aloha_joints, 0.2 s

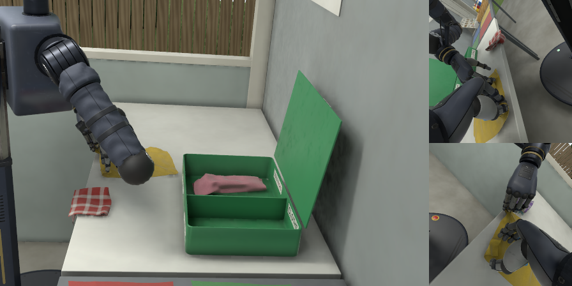R joints 26 42 -77 134 32 -63 6, 247 -33 34, -1 -6 -100, 22 97 -6, 51, tips 15 14 125, 21 80 126, 4 80 125, -13 80 122, -28 82 109. L joints 42 64 -100 139 21 -35 -12, 249 106 40, 34 -5 -94, 15 99 0, 0, tips 17 -38 125, 20 -51 126, 4 -47 124, -13 -47 121, -28 -49 109. Torso joints 746. Base. Camera -294 -1586 832, 49 78 -39, 86 -50 8
[0.730, 1.108, -1.740, 2.431, 0.365, -0.617, -0.203, 0.00, 0.017, -0.038, 0.125, 0.020, -0.051, 0.126, 0.004, -0.047, 0.124, -0.013, -0.047, 0.121, -0.028, -0.049, 0.109, 0.460, 0.735, -1.340, 2.333, 0.551, -1.097, 0.104, 0.53, 0.015, 0.014, 0.125, 0.021, 0.080, 0.126, 0.004, 0.080, 0.125, -0.013, 0.080, 0.122, -0.028, 0.082, 0.109, 0.746, 0.000, 0.000, 0.000]

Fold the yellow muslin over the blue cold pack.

[0.730, 1.108, -1.740, 2.431, 0.364, -0.617, -0.203, 0.00, 0.017, -0.061, 0.115, 0.020, -0.038, 0.121, 0.004, -0.044, 0.123, -0.013, -0.047, 0.122, -0.028, -0.049, 0.109, 0.484, 0.705, -1.348, 2.307, 0.581, -1.116, 0.081, 0.54, 0.015, 0.013, 0.125, 0.021, 0.081, 0.126, 0.004, 0.080, 0.125, -0.012, 0.081, 0.122, -0.028, 0.083, 0.109, 0.746, 0.000, 0.000, 0.000]
